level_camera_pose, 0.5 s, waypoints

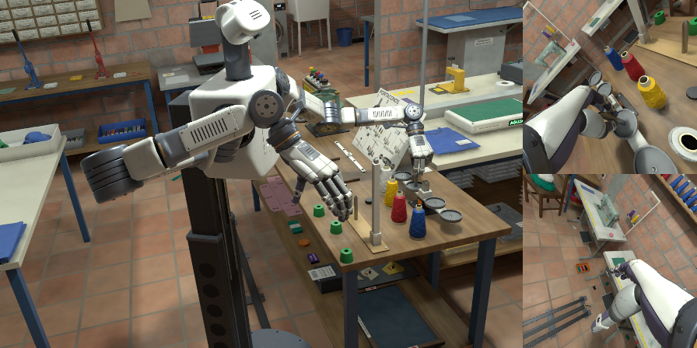R 71 500 861, 0 100 -1, 82 0 -57, 96, tips 15 -12 123, 21 106 124, 4 106 125, -13 107 122, -28 104 102. L 500 859 1657, 1 100 0, -6 0 100, 3, tips 15 -37 125, 24 -55 126, 6 -56 125, -10 -42 56, -22 -42 51. Base. Camera 976, -4 44 90, 100 10 0
R518625465500600499582500443096t500500500i500500500m500500500r500500500l500500500 L625715664501600500494500600003t500500500i500500500m500500500r500500500l500500500 B500500500

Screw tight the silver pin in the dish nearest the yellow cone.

R518625465500600500582500443096 L625714664501600500529500596000t500487495i498508497m499506497r499499500 B500501500
